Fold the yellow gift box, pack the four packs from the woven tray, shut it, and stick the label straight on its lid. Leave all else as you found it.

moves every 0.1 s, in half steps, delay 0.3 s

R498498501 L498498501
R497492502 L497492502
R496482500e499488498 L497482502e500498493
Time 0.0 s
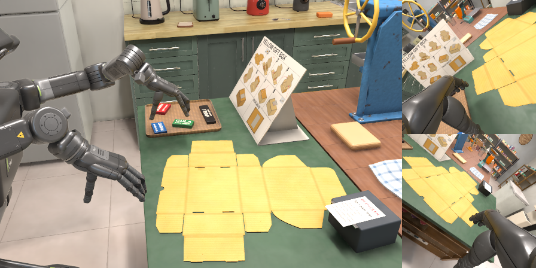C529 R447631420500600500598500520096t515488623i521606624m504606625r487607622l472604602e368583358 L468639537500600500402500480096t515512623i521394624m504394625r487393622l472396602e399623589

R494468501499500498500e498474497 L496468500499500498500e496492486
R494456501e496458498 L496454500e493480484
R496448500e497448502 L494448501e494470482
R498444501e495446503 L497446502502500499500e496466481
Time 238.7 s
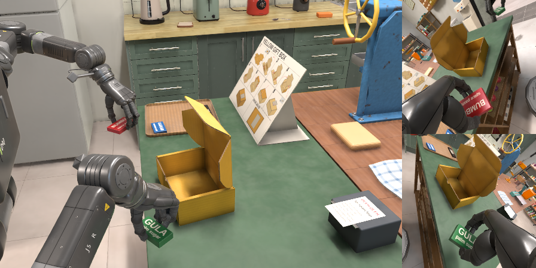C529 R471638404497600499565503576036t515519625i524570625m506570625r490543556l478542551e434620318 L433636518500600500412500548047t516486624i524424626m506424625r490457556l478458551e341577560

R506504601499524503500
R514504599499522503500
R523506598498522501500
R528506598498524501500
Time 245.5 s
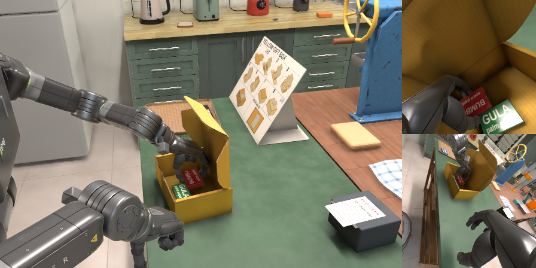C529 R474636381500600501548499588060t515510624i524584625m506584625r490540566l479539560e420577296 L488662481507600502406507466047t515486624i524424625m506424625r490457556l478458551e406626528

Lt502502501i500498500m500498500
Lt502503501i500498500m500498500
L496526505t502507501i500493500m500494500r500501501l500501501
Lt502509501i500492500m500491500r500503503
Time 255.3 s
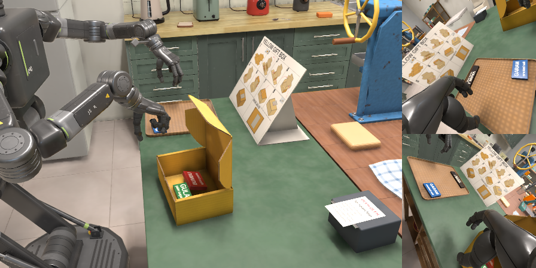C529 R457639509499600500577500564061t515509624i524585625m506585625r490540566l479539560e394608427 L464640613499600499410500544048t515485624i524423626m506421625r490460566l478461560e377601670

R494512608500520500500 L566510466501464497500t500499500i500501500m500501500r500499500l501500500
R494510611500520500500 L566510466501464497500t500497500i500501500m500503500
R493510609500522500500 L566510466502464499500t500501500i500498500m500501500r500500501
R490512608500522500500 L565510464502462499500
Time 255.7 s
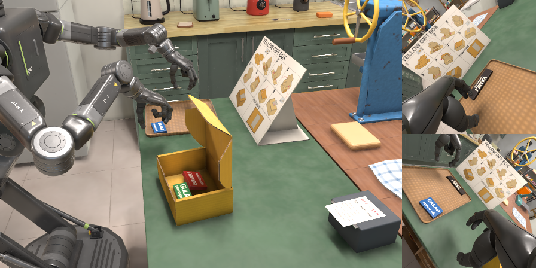C529 R456642532500600500586500551061t515509624i524585625m506585625r490540566l479539560e407617446 L478642605499600500402499518041t515481624i524427626m506425625r490460566l479461559e391606659

R492510607499522498500e525508613 L565510464502464499500m500499500
R494508599501520497500e518500605 L561508466500466500500
R495504561 L538504478501478497500
R496502521 L511500491501492497500t500499500
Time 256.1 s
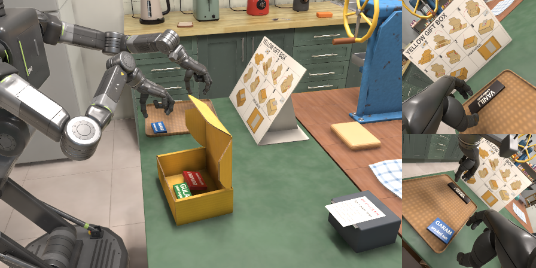C529 R455645556499600500593501536061t515509624i524585625m506585625r490540566l479539560e415622470 L493645598499600500400500491041t515481624i524425626m506426625r490460566l479461560e404609644

R497498499
R496496498500500500500
hold
hold
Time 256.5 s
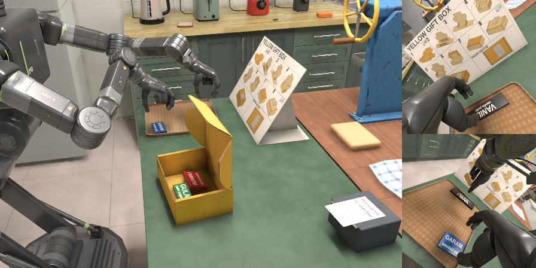C529 R455646567500600500596500530061t515509624i524585625m506585625r490540566l479539560e418622485 L500646594500600500402500478041t515481624i524425626m506425625r490460566l479461560e410608633

hold
hold
R498498497 L498496497
hold
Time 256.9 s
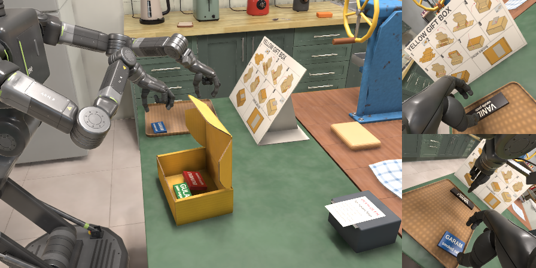C529 R454646567500600500596500530061t515509624i524585625m506585625r490540566l479539560e418622485 L499646594500600500402500478041t515481624i524425626m506425625r490460566l479461560e410608633

R498498497
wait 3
R496536505t500503500i500498500m500499500 L496536498e496508498
R496572509500502500500t500507500i499496500m500497500r500500499l500500499 L496572498500502500500
R496582505t500502500i500498500m500500501r500500501 L497582499
R498564501m500499500l501500500 L499566498
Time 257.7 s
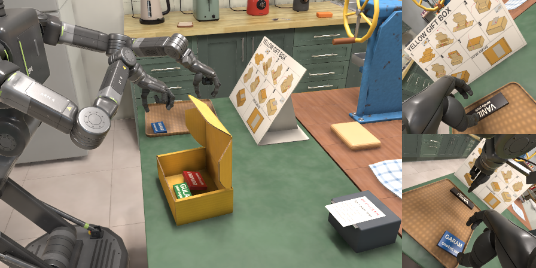C529 R454646566500600500596500530061t515509624i524585625m506585625r490540566l479539560e418622484 L499646594500600500402500478041t515481624i524425626m506425625r490460566l479461560e410608633

R499546498502500499500r500500501 L498546497
R498530497m500499500 L496528498
R496516498 L497514499
hold
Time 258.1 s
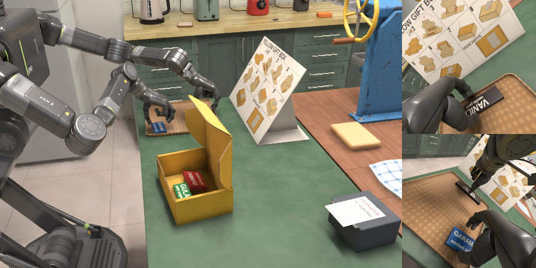C529 R454661568500600500596500529056t515512624i524583625m506584625r490540566l479539559e413628484 L499661594500600500402500479041t515481624i524425626m506425625r490460566l479461560e408613632

hold
Rt500503500i500497500m500497500 Lt500497500i500504500m500502500
Rt500505500i500494500m500495500 Lt500495500i500506500m500505500
R499498498m500495500 L499500498i500506500
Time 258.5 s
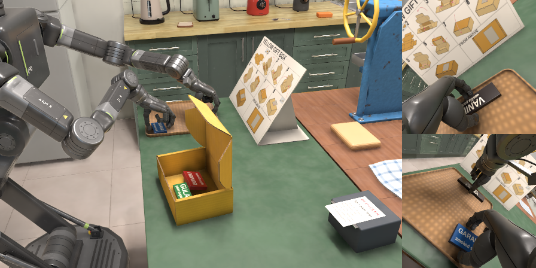C529 R454666568500600500596500529056t515511624i524583625m506583625r490540567l479539560e411630484 L499665594500600500402500479040t515481624i524426626m506426625r490460566l479461560e408615631

R499498498t500504500i500495500m500495500 Lt500499500m500504500
Rt500504500i500495500m500495500 Lt500497499m500501500r500500499
Rt500504500m500495500 Lt501492498i499504499m500502499r500500498l500500499
Rt499500500i500501500m500499500 Lt501487497i499506498m500503498r500500497l500500497
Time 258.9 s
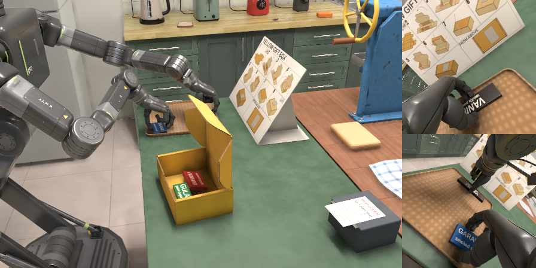C529 R454666568500600500596500529048t515515624i524578625m506579625r490540567l479539560e411630484 L499665594500600500402500479034t515478625i524430626m506430625r490460566l479461560e408615631

Rt500505499i499499500m500499499r500500499l500500499 Lt501488498m500504499r500500497
Rt501510499i499497500m500497499r500500497l500500498 Li499506499m500505499r500500497l501500497
Rt501512498i499495499m500495498l500500497 Lr500500497
Rr500500497 Lr500500497l501499498
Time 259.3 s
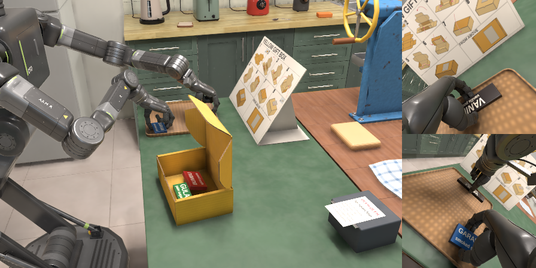C529 R454666568500600500596500529044t515516624i524575625m506575626r490540567l479539560e411630484 L499666594500600500402500479032t515477624i524431626m506430625r490460565l479461558e408615631

Rt500511498i500493499m500493498r500500497l501500497 Lr500500497l500500498
Rm500494499r500500497 L497500499
R499500498r500500497l501501498 Lr500499497l500500498
Rr500500497l500500498
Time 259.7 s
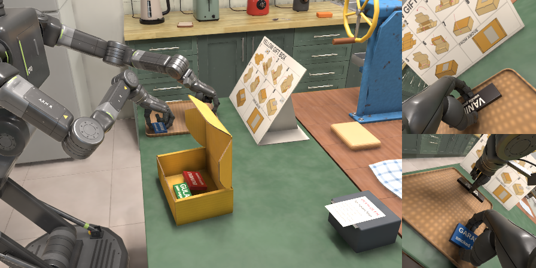C529 R454666568500600500596500529042t515518624i523575625m506575625r490540563l479539557e411630484 L499665594500600500402500479031t515477624i523431626m506430625r490460561l479460555e408615631

hold
R499496498t501511499i499495500r500501497l500500498 L499498498500502500500r499499499l500499499
R497480499500494500500 L499480498500512500500
R497454499500488500500 L497456499500524500500
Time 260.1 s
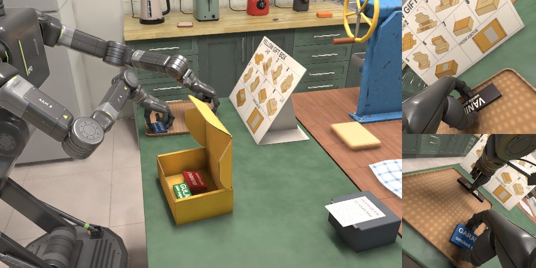C529 R454666568500600500596500529041t515518624i524574625m506575625r491540560l479540554e411630484 L499666594500600500402500479031t515477624i523431626m506430625r491459558l479460553e407615631

R499422498500484500500r499501499l500501499e528466493 L498424501500530500500r500499499l500499499
R498400497500484500500e535456493 L497404499500532500500
R498400485500484500500e531456486 L488402503500532500500
R499416470500486500500i500494499r500501499l500501499 L476414507500532500500
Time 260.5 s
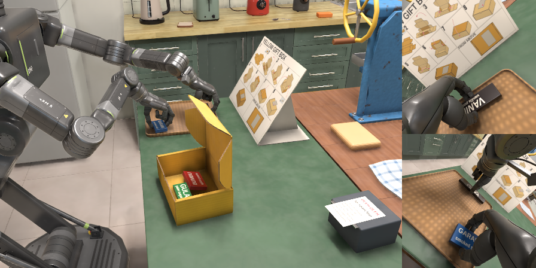C529 R454662568500600500595500533042t515518624i524575626m507575625r491541557l479540552e413629483 L499662594500600500401500488031t515477624i523431626m506430625r490459557l479459552e407614633

R501440443500486500500 L454436520500532500500
R502464417500484500500 L434458530500532500500e458484567
R503482398500484500500 L416480538501532502500e441490577
R501492392500484500500 L405490540499530503500
